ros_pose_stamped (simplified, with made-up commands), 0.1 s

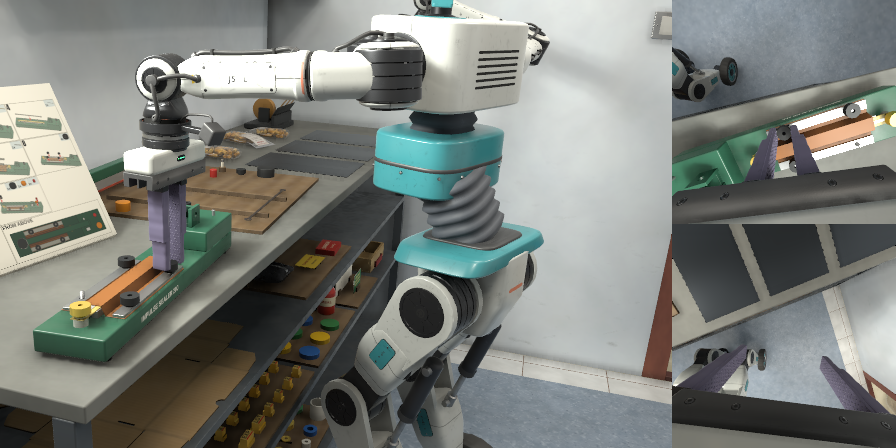R 360 -399 198, 0 0 -100, -13 -99 0, 128. L 102 645 65, 0 0 -100, -30 95 0, 23. Base. Camera -666 1231 428, 59 -75 -30, -77 -63 5
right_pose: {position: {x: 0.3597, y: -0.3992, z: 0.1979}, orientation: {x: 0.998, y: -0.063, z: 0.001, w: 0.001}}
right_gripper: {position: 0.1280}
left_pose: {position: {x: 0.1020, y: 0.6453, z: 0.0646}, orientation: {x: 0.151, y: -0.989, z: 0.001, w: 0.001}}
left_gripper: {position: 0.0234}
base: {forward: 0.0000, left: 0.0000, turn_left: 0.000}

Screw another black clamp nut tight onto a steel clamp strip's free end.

right_pose: {position: {x: 0.3600, y: -0.3996, z: 0.1980}, orientation: {x: 0.998, y: -0.063, z: 0.001, w: 0.001}}
left_pose: {position: {x: 0.1024, y: 0.6444, z: 0.0646}, orientation: {x: -0.054, y: -0.999, z: 0.001, w: 0.001}}
left_gripper: {position: 0.0000}
base: {forward: 0.0000, left: -0.0001, turn_left: 0.000}
